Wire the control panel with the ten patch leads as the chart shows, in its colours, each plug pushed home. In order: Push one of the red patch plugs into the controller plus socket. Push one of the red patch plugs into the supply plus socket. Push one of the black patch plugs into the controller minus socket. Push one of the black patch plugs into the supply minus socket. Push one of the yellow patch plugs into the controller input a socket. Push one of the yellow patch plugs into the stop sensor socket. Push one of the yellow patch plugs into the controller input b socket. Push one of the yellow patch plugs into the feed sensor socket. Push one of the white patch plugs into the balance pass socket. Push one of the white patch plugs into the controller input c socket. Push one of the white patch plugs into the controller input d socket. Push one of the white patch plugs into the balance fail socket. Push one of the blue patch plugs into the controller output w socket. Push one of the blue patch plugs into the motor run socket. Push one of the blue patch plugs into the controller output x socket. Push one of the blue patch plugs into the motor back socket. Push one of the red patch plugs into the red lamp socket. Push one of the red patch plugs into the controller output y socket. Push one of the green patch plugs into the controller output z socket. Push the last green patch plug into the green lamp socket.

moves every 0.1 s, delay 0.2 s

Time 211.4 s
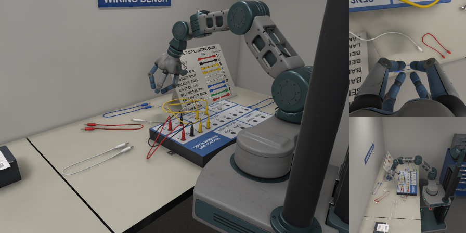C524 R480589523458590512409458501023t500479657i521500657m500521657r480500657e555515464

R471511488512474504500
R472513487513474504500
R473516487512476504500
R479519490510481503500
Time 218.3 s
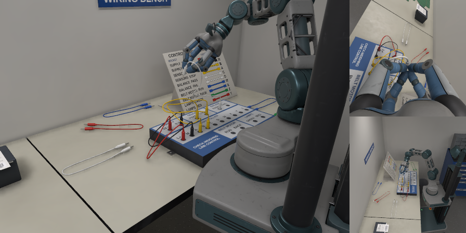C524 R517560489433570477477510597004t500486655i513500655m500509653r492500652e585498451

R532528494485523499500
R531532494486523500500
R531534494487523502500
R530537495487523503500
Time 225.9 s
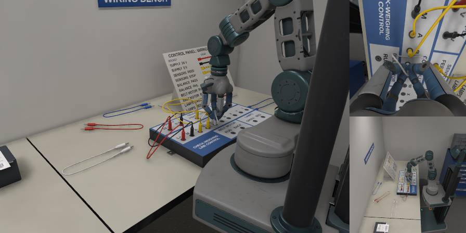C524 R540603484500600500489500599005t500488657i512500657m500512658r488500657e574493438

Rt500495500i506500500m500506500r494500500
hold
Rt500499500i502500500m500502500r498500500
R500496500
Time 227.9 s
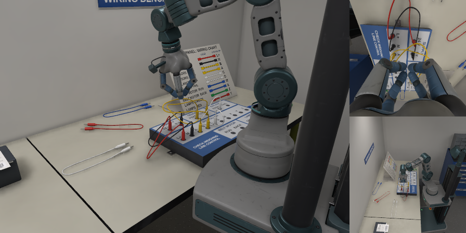C524 R499577472520596517496483599019t500480657i518500656m500519656r481500656e543494438

R445514483508502493500
R445519484508502493500
R446524485508502493500
R450530486509502493500
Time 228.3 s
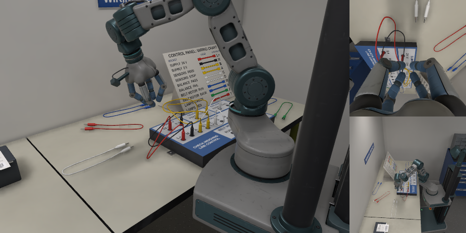C524 R475582466531591526497473596023t500479657i520500657m500521657r479500657e510502433

R455534487508502494500
R466533490506501496500
R479529495504500498500
R491518499502500499500
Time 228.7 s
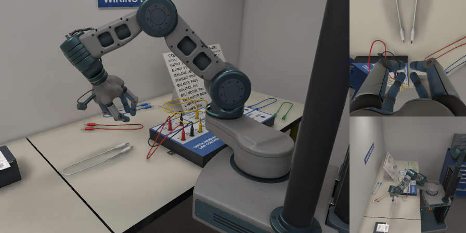C524 R455595459541584534498463593023t500479657i520500657m500521657r479500657e482515424

R497508501
R500502502
hold
R500500500
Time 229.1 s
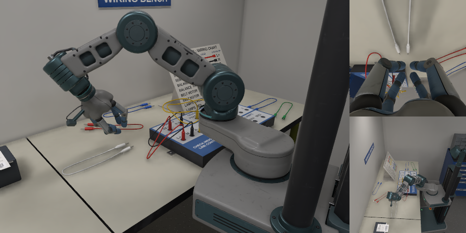C524 R451602459543583536498461592023t500479657i520500657m500521657r479500657e478519423

hold
hold
hold
R500514500505501495500
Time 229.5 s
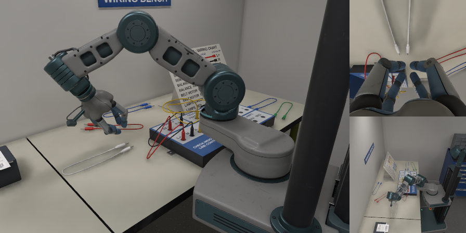C524 R451602459543583536497461592023t500479657i520500657m500521657r479500657e478519423

R500528500511501489500
R498534498513501486500e451536472
R499532498512501487500e453539472
R501525499508500491500e470529480
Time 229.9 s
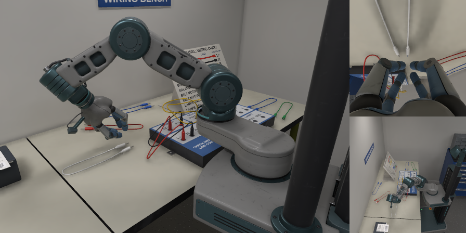C524 R451609459551574543494453588023t500479657i520500657m500521657r479500657e465529416

R501517500e486514491
R501508501
R500502501500500501500
Rt500498501i502500501
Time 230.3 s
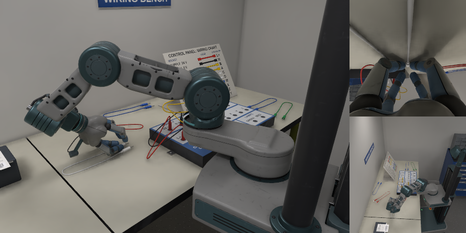C524 R451618459559564549489446583021t500481657i520500657m500521657r479500657e456537411

R500502500
Rt500497501
hold
Rt500498501m500495500r504500500
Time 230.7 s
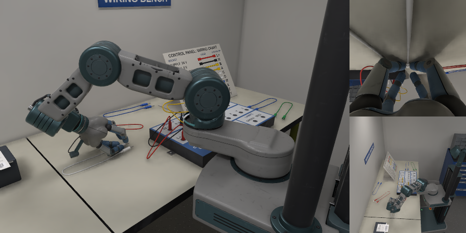C524 R451618459559564549490445583021t500481657i520500657m500521657r479500657e457536411

hold
Rm500495500r505500500
Rt500504498i493500497m500493496r507500496
Rt500514493i478500488m500479487r522500487
Rt500523486i465500476m500467475r533500475
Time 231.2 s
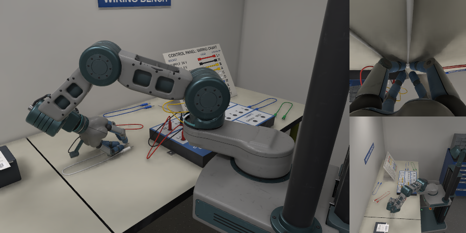C524 R451618459559564549490445583016t500481657i519500657m500516657r483500657e457536411

hold
R500499500t500516491i474500484m500480487r519500487
Rt500508496i485500491m500489493r511500493
Ri486500492m500490494r510500494
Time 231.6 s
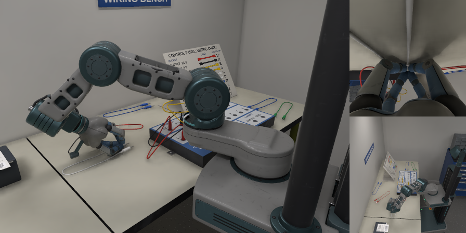C524 R451618459559564549490445583003t500486654i513500654m500508652r491500652e457536411

Ri485500491m500488493r511500493
Rt500512494i481500488m500484490r516500490
R499498500t500514492i477500485m500480487r520500487
R499494500t500517490i473500482m500477483r523500484
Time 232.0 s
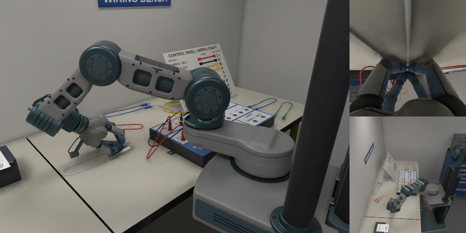C524 R451618459559564549490446583004t500486654i514500654m500509653r491500653e457536411

R500489500t500516491i474500483m500478485r522500485e499490497
R501485500t500511494i482500489m500485491r514500491e499487496
R500484499t500507497i487500493m500490495r509500495e499487494
R501484500m500490494e499489495
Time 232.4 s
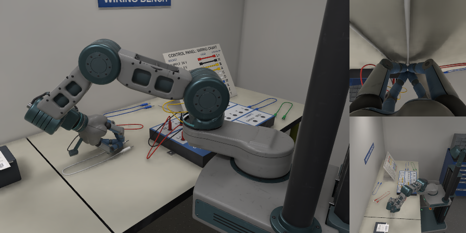C524 R451615459559565549490446583004t500486654i513500654m500509653r491500653e457533410

R501490500e499494497
hold
R500500500
hold
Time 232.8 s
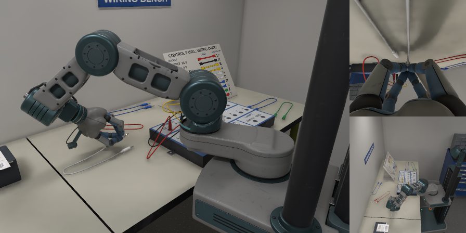C524 R451610459559565549490446583005t500486655i513500655m500510653r490500653e457529409

R500498500
R501488500
R501476500500500501500e505483495
R503464499500501507500
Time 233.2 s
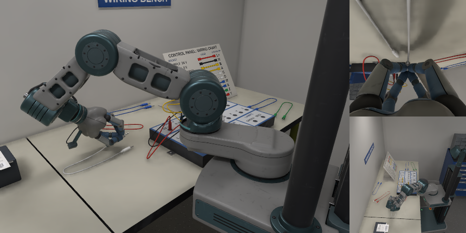C524 R451609459559564549490446583005t500486655i513500655m500510653r490500653e457528408

R504457498500502513500
R505456500499503518500t500511494i483500490m500485491r514500491
R505458500498503522500t500509495i485500491m500487492r512500492
R504460499498504524500t500512493i481500488m500484489r516500489
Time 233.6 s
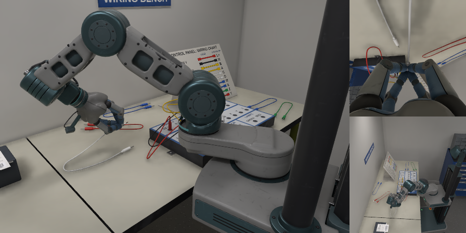C524 R452593458550572548499445583005t500486655i513500655m500510653r490500653e470509409

R505462499497505525500t500509495i485500491m500488492r512500493
R505463500496505525500i486500492m500489493r511500494
R505464500496505525500t500511494i483500489m500486491r514500491
R505464500495506526500t500513492i479500486m500482488r518500488
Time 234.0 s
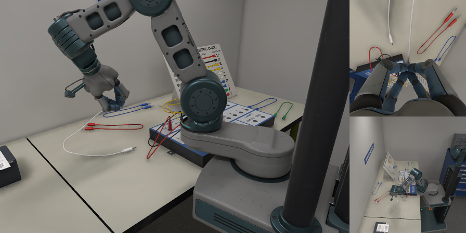C524 R453577458524587543523452585005t500486655i513500655m500509653r491500653e499493412

R505465500494506526500t500516490i475500483m500478485r522500485
R506465500493506526500t500519488i472500479m500475481r525500481
R505466500493505526500t500521486i469500476m500472478r528500478
R505466500492505526500t500522485i467500474m500471476r529500476e560512504
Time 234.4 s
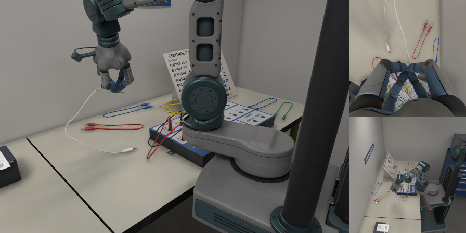C524 R454562458492593536545471584004t500486655i513500655m500509653r491500653e528491413

R506466501491505526500r529500477
R507465501490505525500
R506465500489504524500e546511506
R506464500489504524500e542507509
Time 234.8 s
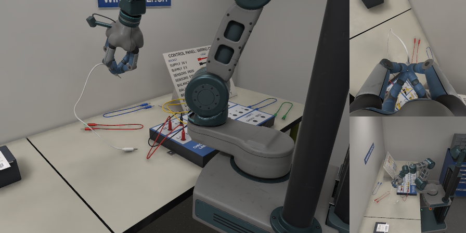C524 R456547457459587528557500582004t500486655i513500654m500509653r492500653e552496414

R507463502489503523500
R507462504489502522500
R507463508489502521500
R508464518491501517500
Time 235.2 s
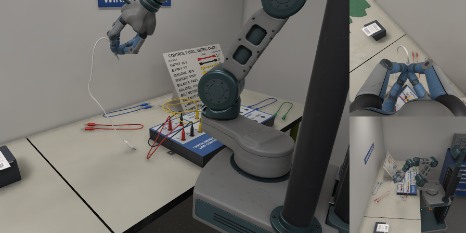C524 R458531457433572519556532576004t500486655i513500654m500509653r492500653e568498416

R508466528493500512500
R507474540496500506500
R507483549
R507492553
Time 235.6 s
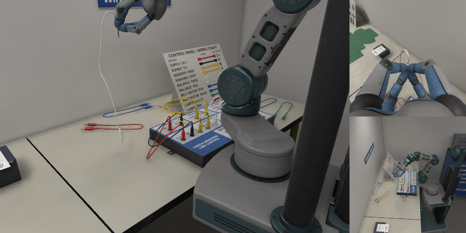C524 R461516466420558513549552570004t500486655i513500654m500509653r492500653e569493421

R507497554
R507500554
R506502554t500518489i473500481m500477483r523500483
R506503554t500512493i481500487m500484489r515500489
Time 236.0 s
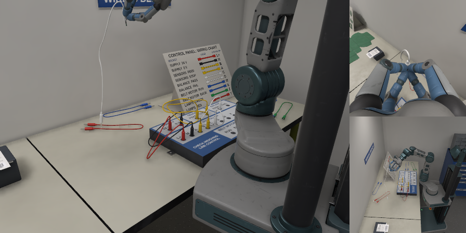C524 R464513488419558513549553570004t500486655i513500654m500509653r492500653e562490435

R507504553t500508496i487500492m500490494r509500494
R508507552t500509495i485500491m500488493r511500493
R508512549t500512493i481500488m500484489r516500490
R510523539t500515491i477500485m500480486r520500487
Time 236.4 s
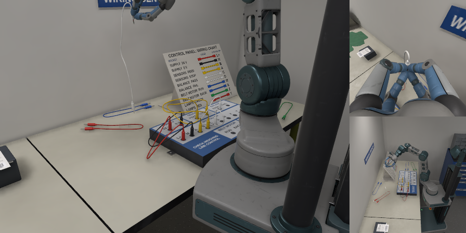C524 R468514511419558513549553570005t500486655i513500654m500509653r491500653e556494455

R513532527t500510495i484500491m500487492r513500493
R521536509t500508496i487500492m500490494r509500494
R528537495t500511494i483500489m500486491r514500491
R537531485t500513492i479500486m500482488r518500488
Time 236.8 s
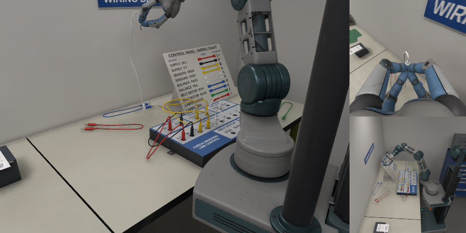C524 R473525525419557513548553570005t500486655i513500654m500509653r491500653e559496462

R543524481t500516490i476500483m500478484r521500485e530494475
R545519480t500518488i472500480m500475481r525500482
R546517480t500521486i469500476m500472478r527500478
R545517480t500522485i467500474m500471476r529500476
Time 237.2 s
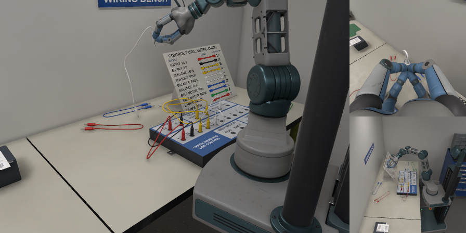C524 R489538519419557514548553570004t500486655i513500654m500509653r491500653e571493451

R544519480r528500477
R543522481
R542526482
R540529482
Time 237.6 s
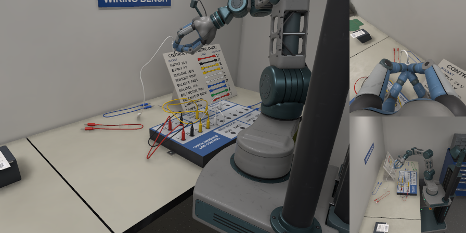C524 R509546511419557514549553570004t500486655i513500654m500509653r492500652e580492442

R538531483
R537534484
R536535484
R535536484
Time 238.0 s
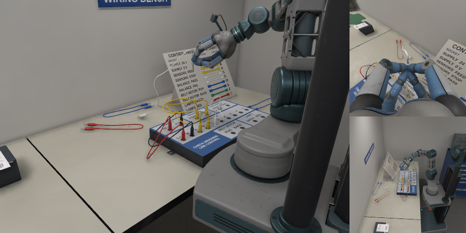C524 R526559503419557514548553570004t500486655i513500654m500509653r492500652e588492439

R534537485
R534538486
R532539486e527511510
R527542488
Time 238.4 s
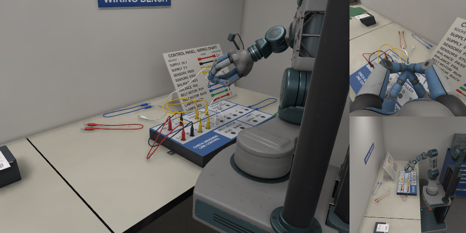C524 R541575496419557513548553570004t500486655i513500654m500509653r492500652e597495442

R522543490
R512539495
R504531498
R501522500
